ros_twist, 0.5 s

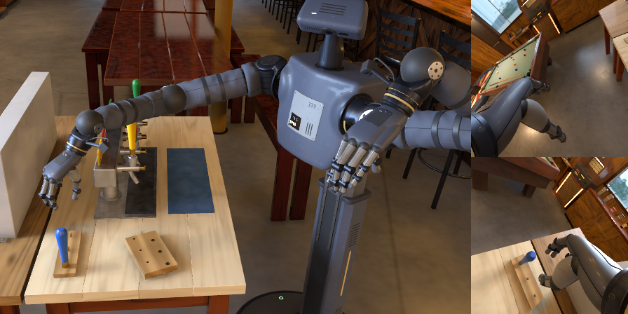R 762 -219 210, -1 0 -100, 98 18 -1, 47, tips 15 16 124, 24 77 125, 6 78 125, -10 40 66, -21 39 59. L 403 440 528, 0 0 -100, -100 0 0, 96, tips 15 12 123, 21 -106 124, 4 -106 125, -13 -107 122, -28 -104 102. Base. Camera 1055 953 969, -52 -71 -47, -82 56 6

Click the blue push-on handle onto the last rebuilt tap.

right_twist: {linear: {x: 0.048, y: 0.054, z: -0.065}, angular: {x: 0.00, y: 0.00, z: 0.00}}
right_gripper: {position: 0.047}
right_thumb: {thumb_x: 0.000, thumb_y: 0.000, thumb_z: 0.000}
right_index: {index_x: 0.000, index_y: 0.000, index_z: 0.000}
right_middle: {middle_x: 0.000, middle_y: 0.000, middle_z: 0.000}
right_ring: {ring_x: 0.000, ring_y: 0.000, ring_z: 0.000}
right_little: {little_x: 0.000, little_y: 0.000, little_z: 0.000}
left_twist: {linear: {x: 0.000, y: 0.000, z: 0.000}, angular: {x: 0.00, y: 0.00, z: 0.00}}
left_gripper: {position: 0.096}
left_thumb: {thumb_x: 0.000, thumb_y: 0.000, thumb_z: 0.000}
left_index: {index_x: 0.000, index_y: 0.000, index_z: 0.000}
left_middle: {middle_x: 0.000, middle_y: 0.000, middle_z: 0.000}
left_ring: {ring_x: 0.000, ring_y: 0.000, ring_z: 0.000}
left_little: {little_x: 0.000, little_y: 0.000, little_z: 0.000}
cmd_vel: {linear: {x: 0.000, y: 0.000}, angular: {z: 0.000}}
